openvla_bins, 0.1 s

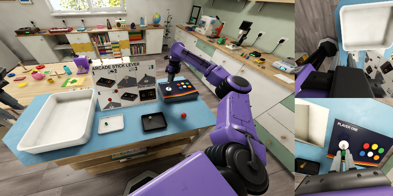R 169 -131 715, 0 68 73, 77 -46 43, 13. L -425 41 307, 0 68 73, 5 -73 68, 25. Head -26 47. Camera 574, 0 -68 -73

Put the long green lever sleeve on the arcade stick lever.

128 132 133 128 128 128 24 128 128 128 128 128 128 67 128 128
